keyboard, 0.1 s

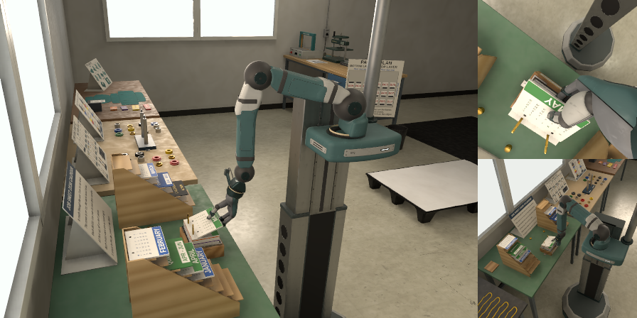R -87 808 1333, -84 51 -16, 49 86 15, 7, tips 15 37 124, 22 59 124, 4 59 124. Base. Camera 1750, 1 38 92, 100 -2 0

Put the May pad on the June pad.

> d7 f1 w2
